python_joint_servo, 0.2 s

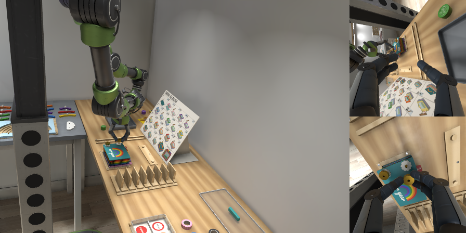R joints -54 13 68 37 -96 68, 281 167 894, 1 0 -100, 97 -26 1, 14, tips 0 -16 144, 12 14 146, -12 16 146. L joints 39 29 45 2 -94 -163, 400 434 950, -52 -69 -50, 24 45 -86, 40, tips 0 29 146, 12 -28 147, -12 -28 147. Torso joints 822. Base. Camera -83 -1160 1629, 41 82 -39, 91 -40 12
right.servo_j([-0.948, 0.229, 1.191, 0.639, -1.677, 1.194])
right.gripper.move(0.014)
right.move_thumb(0.000, -0.016, 0.144)
right.move_index(0.012, 0.014, 0.146)
right.move_middle(-0.012, 0.016, 0.146)
left.servo_j([0.674, 0.508, 0.786, 0.032, -1.639, -2.844])
left.gripper.move(0.040)
left.move_thumb(0.000, 0.029, 0.146)
left.move_index(0.012, -0.028, 0.147)
left.move_middle(-0.012, -0.028, 0.147)
torso.move(0.822)
base.move(0.000, 0.000, 0.000)

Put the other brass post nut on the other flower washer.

right.servo_j([-0.954, 0.255, 1.146, 0.641, -1.657, 1.190])
right.gripper.move(0.000)
right.move_thumb(0.000, -0.003, 0.139)
right.move_index(0.012, 0.002, 0.142)
right.move_middle(-0.012, 0.005, 0.142)
left.servo_j([0.675, 0.508, 0.785, 0.032, -1.639, -2.844])
left.move_index(0.012, -0.027, 0.147)
left.move_middle(-0.012, -0.027, 0.146)
